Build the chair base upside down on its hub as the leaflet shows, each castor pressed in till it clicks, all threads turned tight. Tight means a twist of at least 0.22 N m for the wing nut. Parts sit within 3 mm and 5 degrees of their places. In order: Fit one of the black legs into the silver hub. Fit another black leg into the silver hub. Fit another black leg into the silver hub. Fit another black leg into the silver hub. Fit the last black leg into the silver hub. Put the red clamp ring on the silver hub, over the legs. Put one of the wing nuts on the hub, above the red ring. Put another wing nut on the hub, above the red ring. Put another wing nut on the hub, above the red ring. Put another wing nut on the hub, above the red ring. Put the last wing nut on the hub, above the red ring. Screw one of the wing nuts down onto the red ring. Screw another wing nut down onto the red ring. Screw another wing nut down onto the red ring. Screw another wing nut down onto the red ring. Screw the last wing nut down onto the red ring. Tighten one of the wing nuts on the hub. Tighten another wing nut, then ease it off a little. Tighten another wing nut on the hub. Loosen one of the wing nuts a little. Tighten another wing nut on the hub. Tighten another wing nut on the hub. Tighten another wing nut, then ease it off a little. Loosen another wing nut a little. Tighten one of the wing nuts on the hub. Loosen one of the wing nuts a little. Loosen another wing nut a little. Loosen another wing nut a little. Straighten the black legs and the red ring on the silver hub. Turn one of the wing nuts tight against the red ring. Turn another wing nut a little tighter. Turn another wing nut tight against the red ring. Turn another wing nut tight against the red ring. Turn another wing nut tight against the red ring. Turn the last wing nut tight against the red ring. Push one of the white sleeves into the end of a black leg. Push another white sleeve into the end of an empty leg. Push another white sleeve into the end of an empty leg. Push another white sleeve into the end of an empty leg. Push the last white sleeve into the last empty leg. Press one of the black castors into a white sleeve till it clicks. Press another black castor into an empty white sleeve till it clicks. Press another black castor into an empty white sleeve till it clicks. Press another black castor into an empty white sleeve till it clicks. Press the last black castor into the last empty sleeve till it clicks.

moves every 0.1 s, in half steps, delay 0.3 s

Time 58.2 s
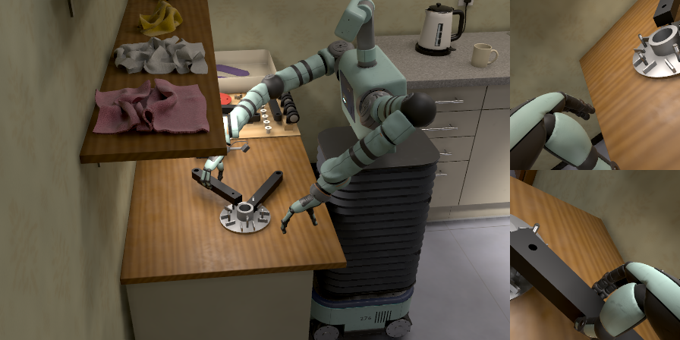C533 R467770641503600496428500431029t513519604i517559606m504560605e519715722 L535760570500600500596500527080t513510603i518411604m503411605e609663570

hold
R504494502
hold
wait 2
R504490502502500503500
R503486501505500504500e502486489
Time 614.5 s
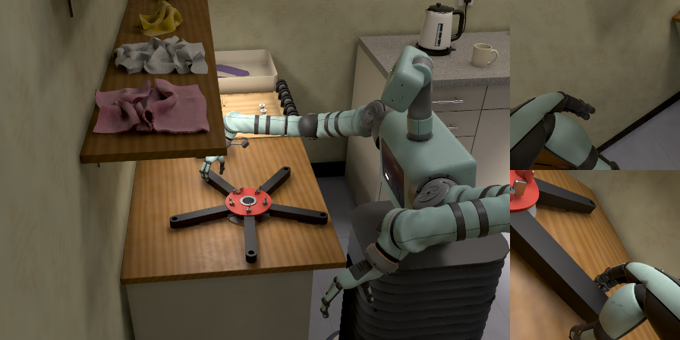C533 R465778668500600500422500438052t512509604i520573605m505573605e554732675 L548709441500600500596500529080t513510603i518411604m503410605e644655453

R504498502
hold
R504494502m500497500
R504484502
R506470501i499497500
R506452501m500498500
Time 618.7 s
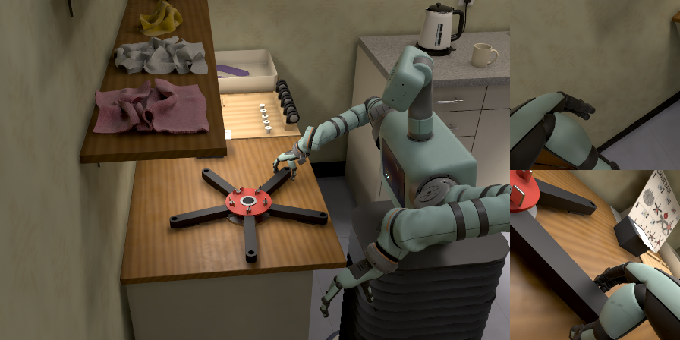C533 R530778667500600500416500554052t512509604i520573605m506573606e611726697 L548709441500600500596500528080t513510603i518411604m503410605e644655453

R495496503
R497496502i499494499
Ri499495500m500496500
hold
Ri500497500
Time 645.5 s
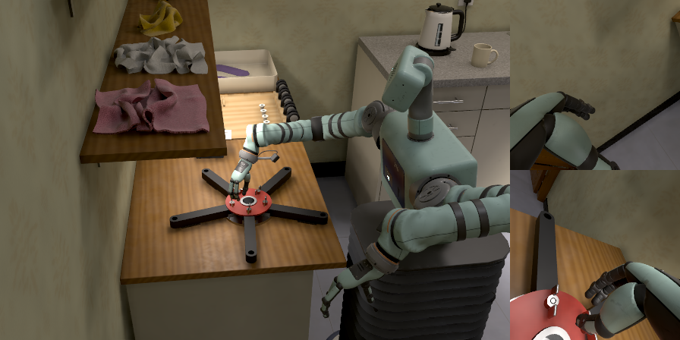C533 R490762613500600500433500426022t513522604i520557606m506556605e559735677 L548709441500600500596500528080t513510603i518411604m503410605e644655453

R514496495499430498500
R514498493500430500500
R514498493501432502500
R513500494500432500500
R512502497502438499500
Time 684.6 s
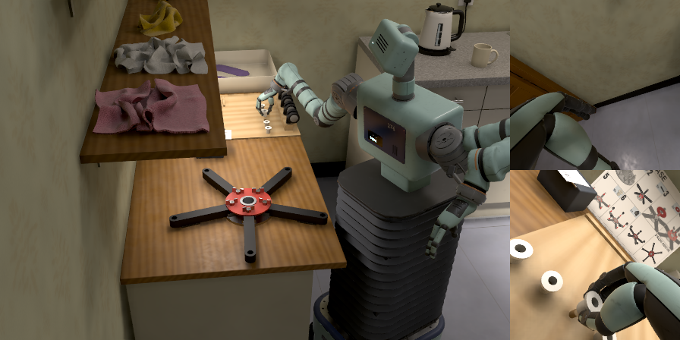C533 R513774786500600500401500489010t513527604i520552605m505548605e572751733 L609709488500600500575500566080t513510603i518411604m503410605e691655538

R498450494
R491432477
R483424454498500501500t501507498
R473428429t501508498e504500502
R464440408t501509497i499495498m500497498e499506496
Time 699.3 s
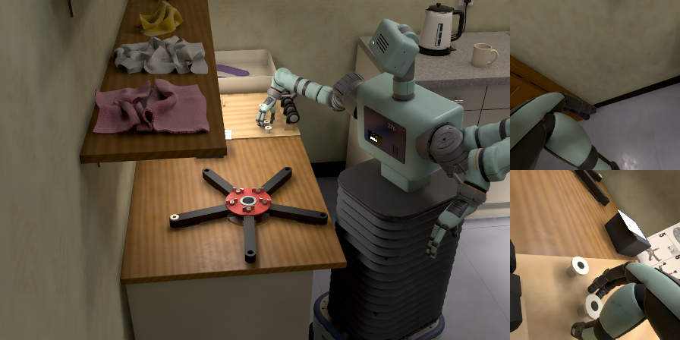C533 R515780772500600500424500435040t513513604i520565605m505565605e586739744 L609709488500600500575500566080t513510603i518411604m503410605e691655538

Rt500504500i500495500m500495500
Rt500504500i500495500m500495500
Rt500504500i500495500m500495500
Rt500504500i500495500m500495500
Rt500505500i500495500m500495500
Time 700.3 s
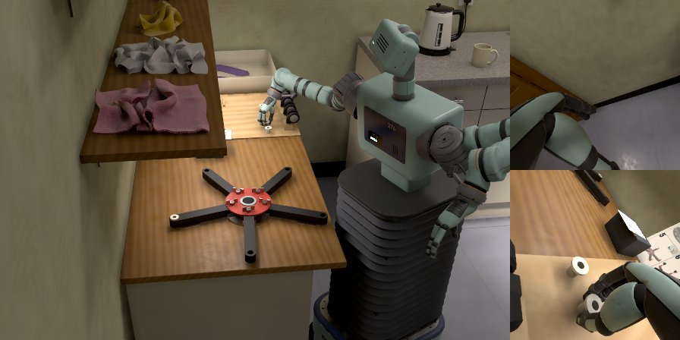C533 R515780772500600500424500435014t513524605i520551606m505551606e586739744 L609709488500600500575500566080t513510603i518411604m503410605e691655538

Rt501512496i499495498m500495497
Rt501510497
R500494500i499494498m499494497
R500490500m499494498
R503486501
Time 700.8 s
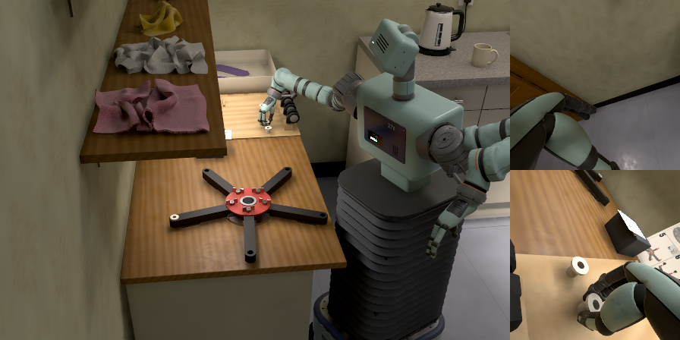C533 R515780773500600500424500435011t513527604i520550605m506550605e586739744 L609709488500600500575500566080t513510603i518411604m503410605e690655538

R502482499
R502474499
R503470501
R500478500
hold
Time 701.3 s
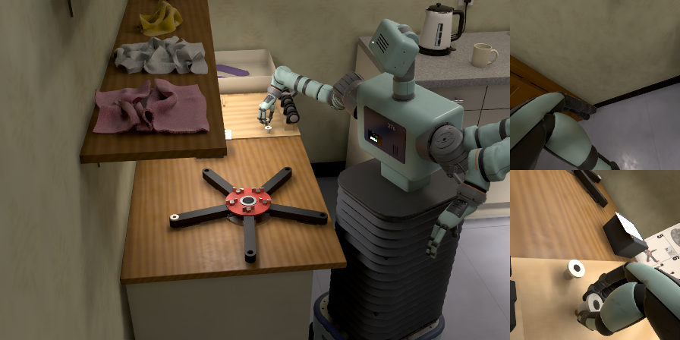C533 R515777772500600500424500435011t513527604i520549605m505550605e586738745 L609709488500600500575500566080t513510603i518411604m503410605e690655538

hold
hold
R502472496500498500500
R505446487500494500500
R510436462498484501500
R514438435499474503500
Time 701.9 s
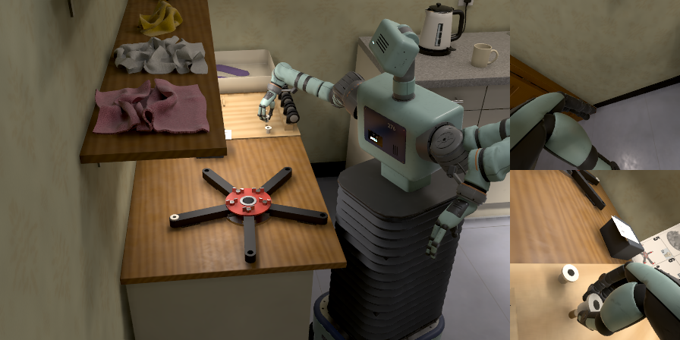C533 R515774773500600500424500434011t513527604i520549605m505550605e587736746 L609709488500600500575500566080t513510603i518411604m503410605e690655538

R518458413499464503500e527494501
R521480396498456504500
R523492385495452503500
R524496379495450503500
R525498381495448503500e507512493
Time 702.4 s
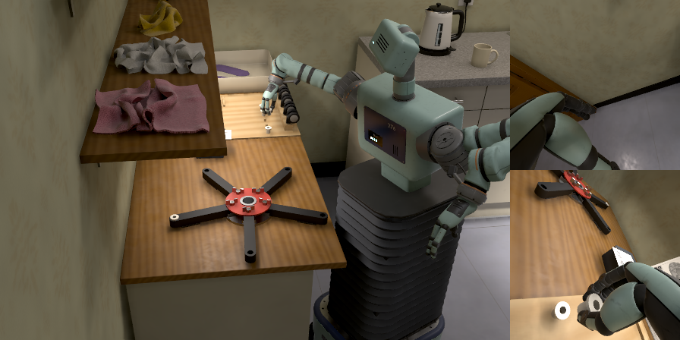C533 R517760759498600501438500421011t513527604i520549605m505550605e594730748 L609709488500600500575500566080t513510603i518411604m503410605e690655538

R525498381495448503500e495514493
R524498379494450502500e486510497
R524498379494450502500e477510499
R524498379494448502500e464512498
R522500380494448502500t499509498
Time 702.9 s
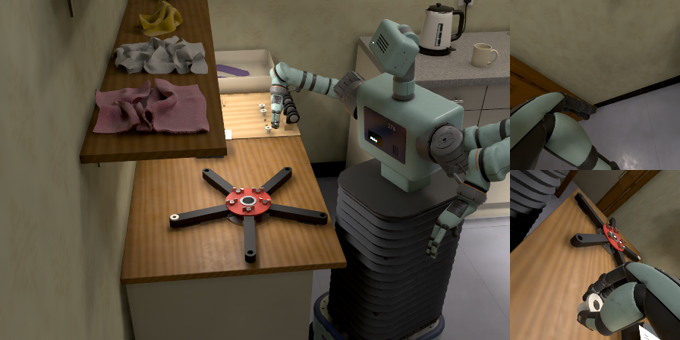C533 R524759726494600498481497402011t513527604i520549605m505550605e597733746 L609709488500600500575500566080t513510603i518411604m503410605e690655538

R523502382494450502500
R522508388494452502500
R519526404493460500500e443538476
R515544427494470502500e460548467
R508548456496482501500e484544470
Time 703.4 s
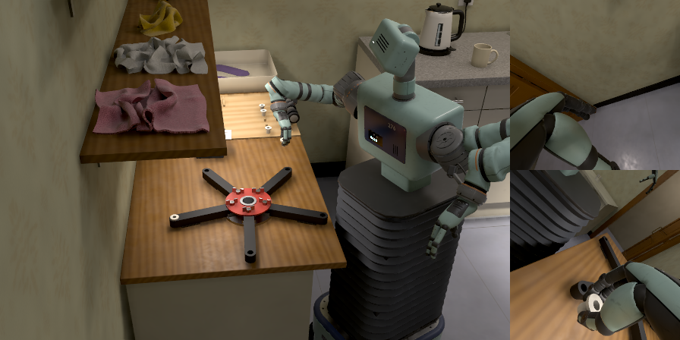C533 R529759696495600493525494403011t513526604i520549605m505550605e586736746 L609709488500600500575500566080t513510603i518411604m503410605e690655538

R504540481497492499500t501510497e500534476
R503522493498496501500
hold
hold
R501498502
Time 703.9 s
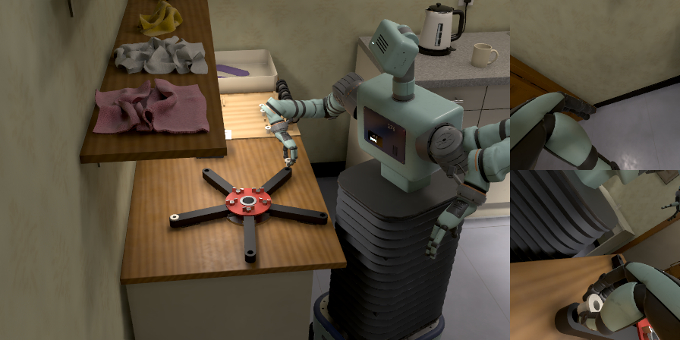C533 R533771676498599488551491415011t512526604i520549605m505550605e578746739 L609709488500600500575500566080t513510603i518411604m503410605e690655538

hold
R498498501498500501500
R496498501498500504500
R496498501
R498500501499500503500
R498500501
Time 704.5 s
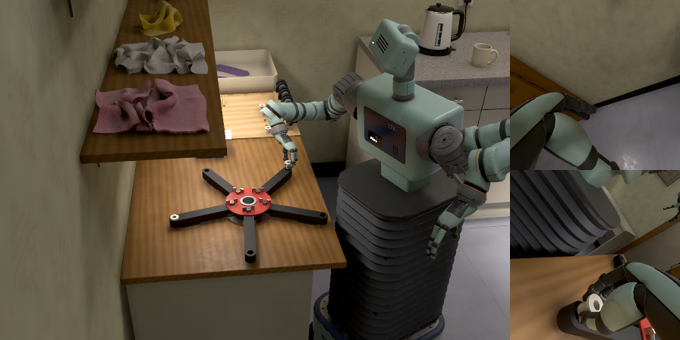C533 R533772676496599487552491415011t512526604i520549605m505550605e578747738 L609709488500600500575500566080t513510603i518411604m503410605e691655538

hold
hold
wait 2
R503498501498500501500
hold
R500500500
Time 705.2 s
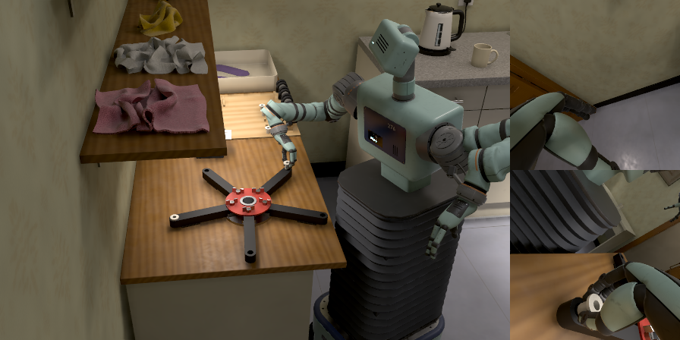C533 R532772676495599487552491415011t512526604i520549605m505550605e578748738 L609709488500600500575500566080t513510603i518411604m503410605e690655538

R500502500
R501504502
R501504502
hold
R503500501
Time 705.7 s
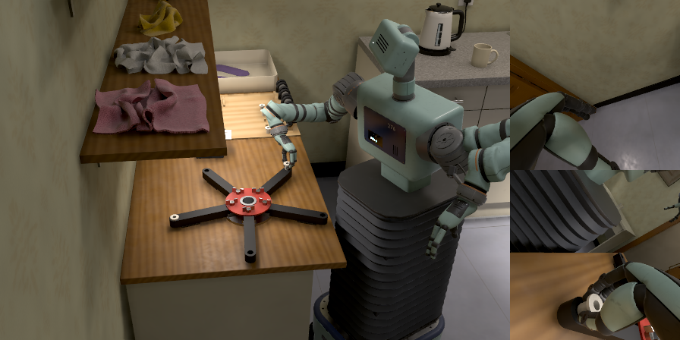C533 R532773675494599486552491415011t512526604i520549605m505550605e579748737 L609709488500600500575500566080t513510603i518411604m503410605e690655538

hold
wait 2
Rt501505499i499498500m500497499
Rt500499500i500499500m500499500
Ri500501500m500501500
Rt500498500i500501500m500502500
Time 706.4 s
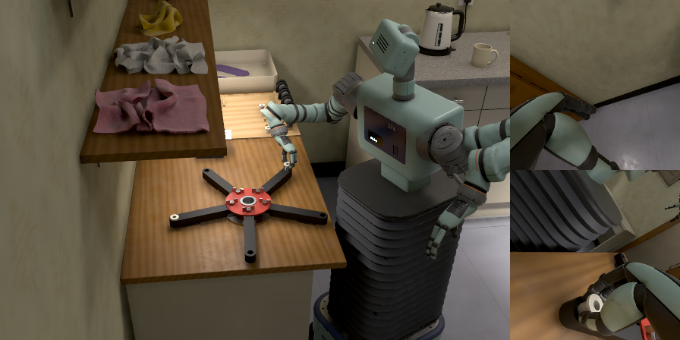C533 R532774676494599486552491415011t512526604i520549605m505550605e579749737 L609709488500600500575500566080t513510603i518411604m503410605e690655538

Rt500498500i500502500m500502500
Rt500496500i500503499m500503499
Rt500489500i500510499m500509499
Rt501483500i500514500m500513500
hold
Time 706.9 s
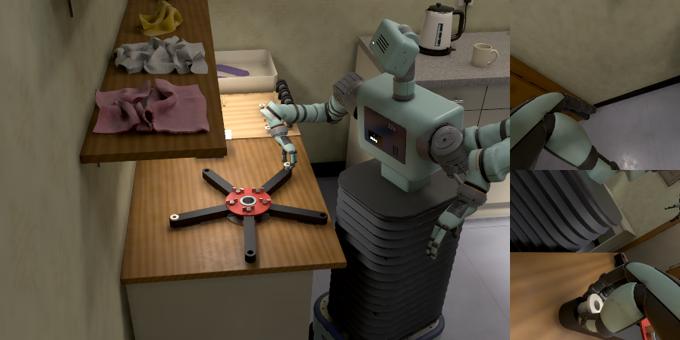C533 R532774675494599486552491415014t512525604i520551605m505552606e579749737 L609709488500600500575500566080t513510603i518411604m503410605e690655538

Rt501495500
Rt500501500
hold
hold
hold
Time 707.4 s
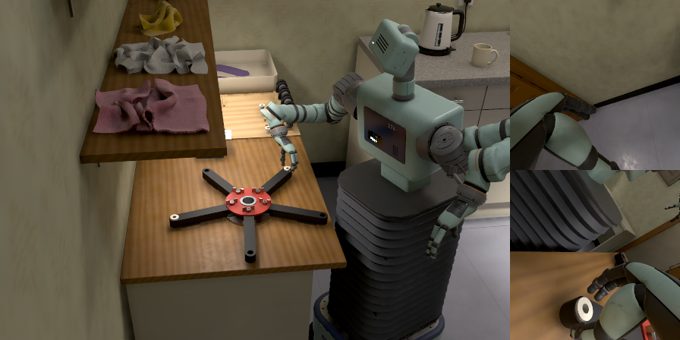C533 R532774676494599486552491415042t513511604i520565605m505566605e579749737 L609709488500600500575500566080t513510603i518411604m503410605e690655538

R500484500
R500468500
R501450502
R503434501e477466523
R503424501e471458525
R501422502500500500500e469452526
R501434502e475458520
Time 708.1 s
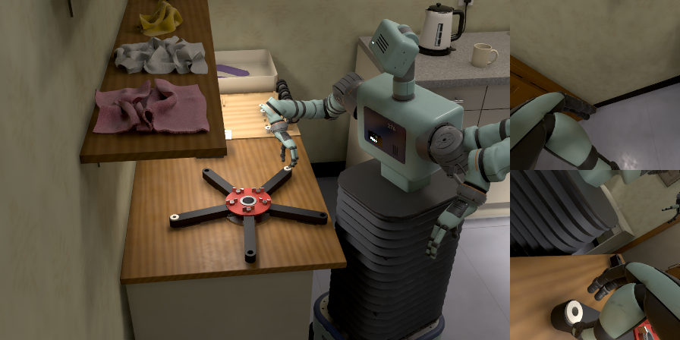C533 R532768675494599486552491415041t513512604i520566605m505566605e577745740 L609709488500600500575500566080t513510603i518411604m503410605e690655538

R503452501
R503472501
hold
hold
R500498500
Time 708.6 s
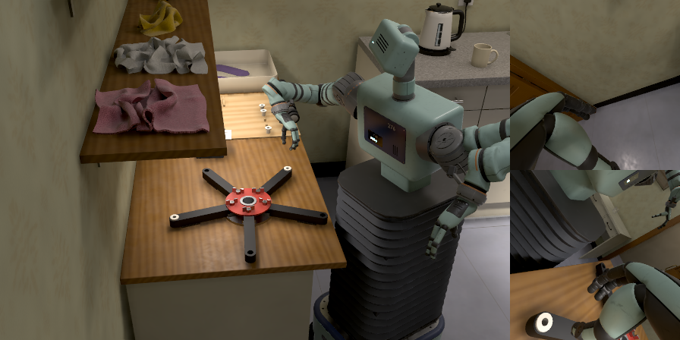C533 R532750675494599487552492415041t513512604i520566605m505566605e570733746 L609709488500600500575500566080t513510603i518411604m503410605e691655538

B500500499
B501500492
B502499478
B504499462
B505499449
B506498440
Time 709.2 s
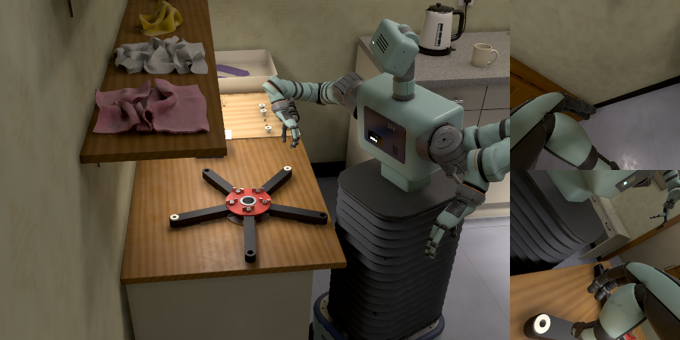C533 R533749676494599486551491415041t513512604i520566605m505566605e570733746 L608709488500600500576500565080t513510603i518411604m503410605e689655537

B507498434
B507498432
B507498433
B506498440
B505499450
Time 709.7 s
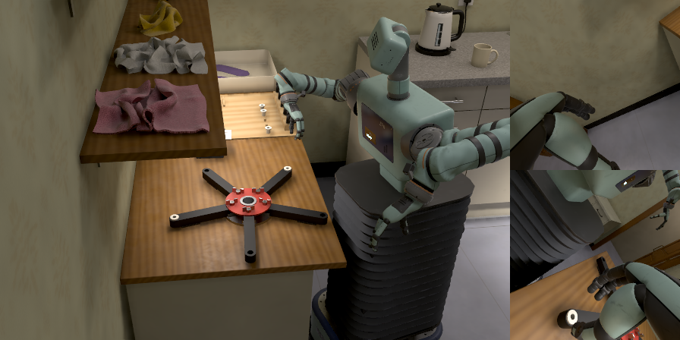C533 R540749693491599488533491406041t513512604i520566605m505566605e591733754 L576709494500600500587500549080t513510603i518411604m503410605e666655526

B504499462
B502499476
hold
hold
hold
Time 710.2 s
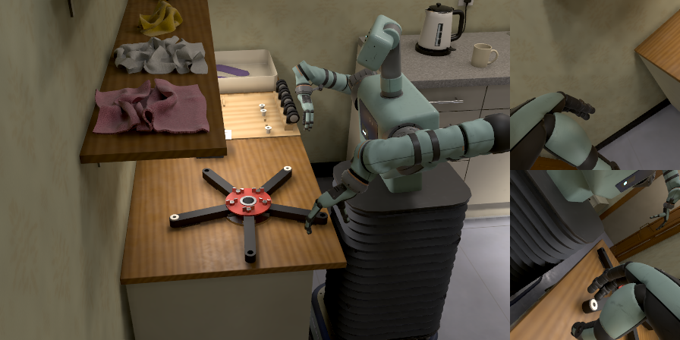C533 R551749710489599490513491401041t513512604i520566605m505566605e614733759 L544709507500600500596500529080t513510603i518411604m503410605e639655520

hold
hold
hold
hold
R488504518502504499500
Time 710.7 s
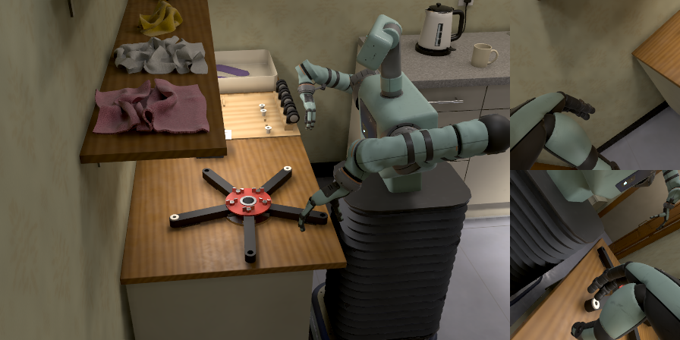C533 R552749711489599490511491401041t513512604i520566605m505566605e615733759 L542709508500600500596500528080t513510603i518411604m503410605e637655519

R473510538503508498500
R461516556502512496500
R448520569504514495500
R441522580504516495500e465502505
R437526585507518495500
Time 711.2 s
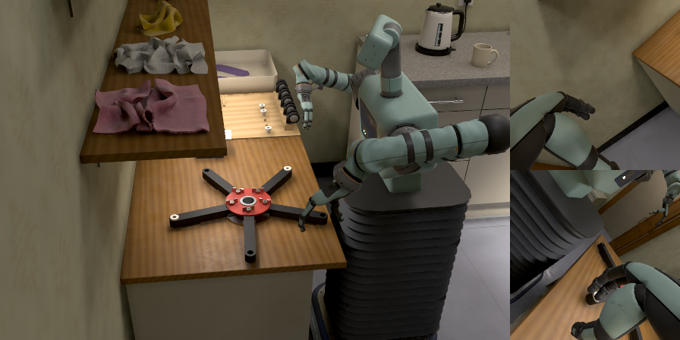C533 R549750715490599491508492401041t513512604i520566605m505566605e614732759 L542709508500600500596500528080t513510603i518411604m503410605e637655519

R437526585507520495500
R435524586507520495500i500501501m500501500
R437524585505518494500
R442526581507518495500i499501500
R450534568505516497500e446512491
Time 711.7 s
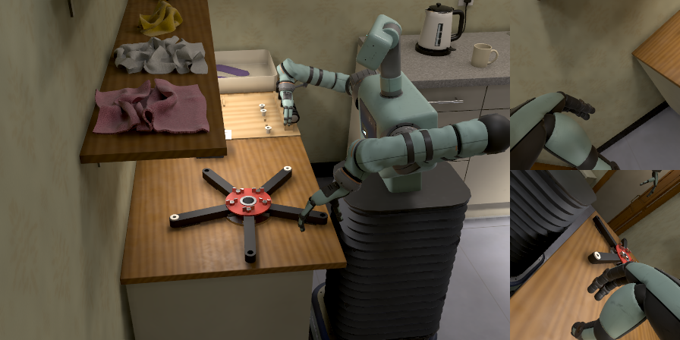C533 R534757734494600495494495400041t513512604i520566605m505566605e604731761 L542709508500600500596500528080t513510603i518411604m503410605e637655519

R461542553505512497500
R475544531
R490536514
R498520504503502501500
hold
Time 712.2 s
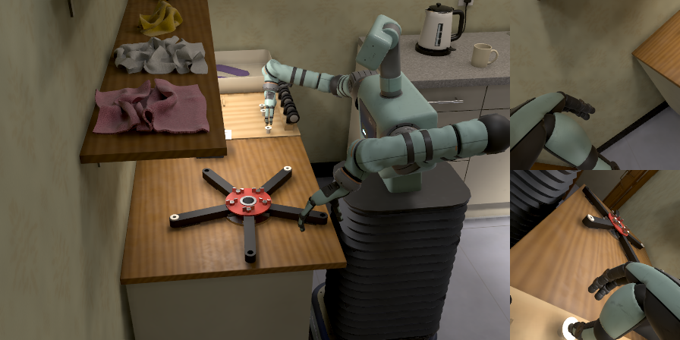C533 R517768757500600498477498403042t513512604i520567605m505567605e588732760 L542709508500600500596500528080t513510603i518411604m503410605e637655519

hold
hold
R503504501501500502500
R504510499
R503514498
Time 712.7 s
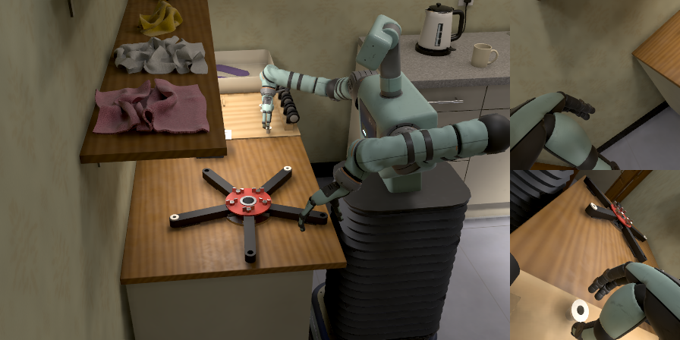C533 R516773759500600500476500403042t513512604i520567605m505567605e586734759 L542709508500600500596500528080t513510603i518411604m503410605e637655519

R502516499501500502500
R503514501
R503512501
R502510499
R502506499
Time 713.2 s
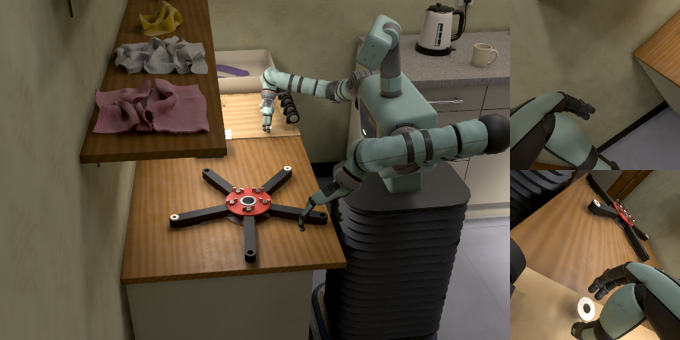C533 R516777759500600500476500403042t513512604i520567605m505567605e586737758 L542709508500600500596500528080t513510603i518411604m503410605e637655519

hold
R502498499
Rt500503501i500497500m500497500
Rt500505501i500495500m500495500
Rt500505500m500495500
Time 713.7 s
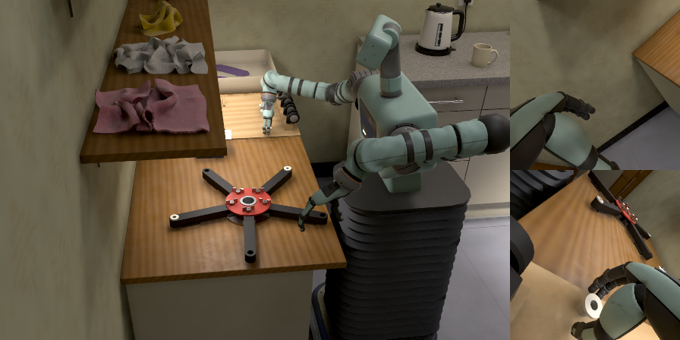C533 R516780759499600501476501403042t513512604i520567605m505567605e586738757 L542709508500600500596500528080t513510603i518411604m503410605e637655519

Rt500505500i500495500m500495500
Rt500505500i500495500m500495500
Rt500504500i500495500m500495500
Rt500504500i500495500m500495500
Rt500505500i500495500m501495500
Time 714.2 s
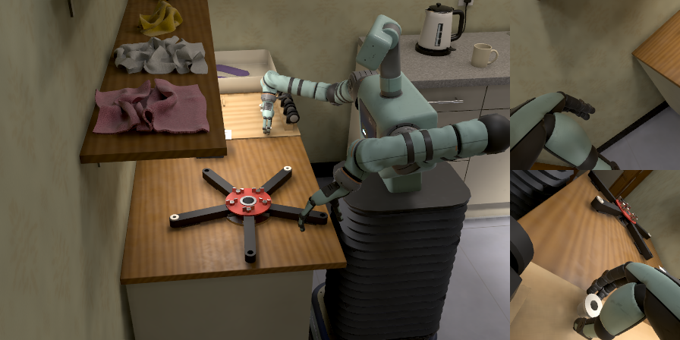C533 R516780759499600501476501403030t513518605i520561605m505560605e586738757 L542709508500600500596500528080t513510603i518411604m503410605e637655519

Rt500505500i500495500m501495500
Rt500505500i500495500m500495500
Rt500505500i500495500m500494500
Rt500501500i500494500m500496500
Rt500504499i500498499m500498499
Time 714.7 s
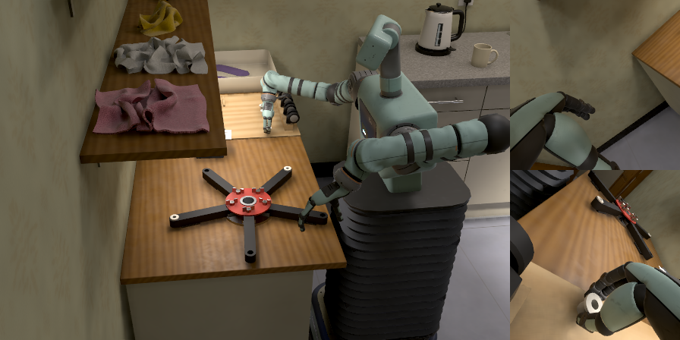C533 R516780759499600501476501403016t513525605i520553606m506553606e586738757 L542709508500600500596500528080t513510603i518411604m503410605e637655519

Rt501509497i499497498m499497498
Rt501514496i499496498m499496497
R503494501t501512496
R503490501i499494499m500494498
R502486499i499494498m500494498
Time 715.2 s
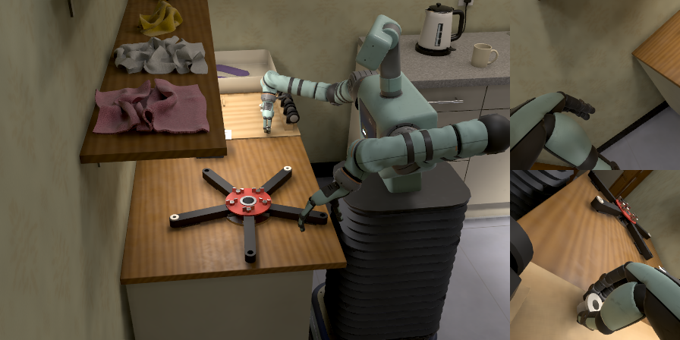C533 R516780759499600501476501403012t513527605i520551605m505551606e586738757 L542709508500600500596500528080t513510603i518411604m503410605e637655519

R502482499i499493498
R502474499
R502468499
R503478501
hold
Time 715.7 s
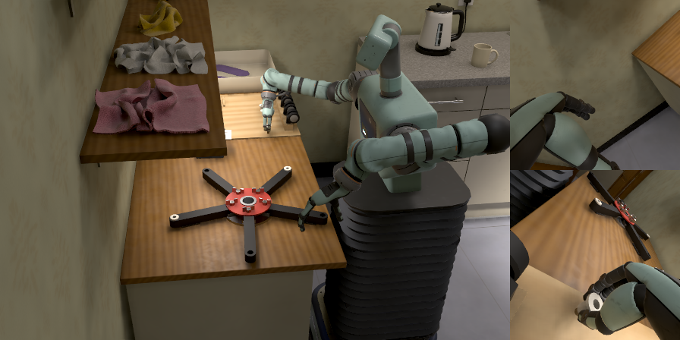C533 R516777759499600501476501403011t513527604i520551605m505550605e587737757 L542709508500600500596500528080t513510603i518411604m503410605e637655519

hold
R499474496
R495450489
R484440472498500501500e488478508
R470440453497500502500e478484503
